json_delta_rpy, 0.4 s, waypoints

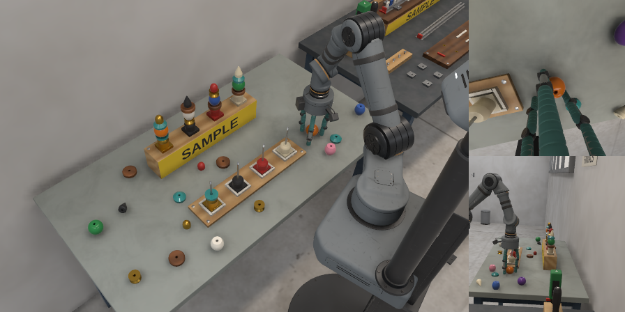R 391 -288 866, 0 0 -100, 31 -95 0, 67. Base. Camera -16 763 2027, 38 -53 -76, -82 -58 0

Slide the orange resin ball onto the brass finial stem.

{"arm": {"position": {"x": -0.4, "y": 0.3, "z": -0.6}, "rotation": {"roll": 0.0, "pitch": -0.1, "yaw": 0.0}, "grip": 0.38}, "base": {"forward": 0.0, "left": -0.1, "turn_left": 0.0}}
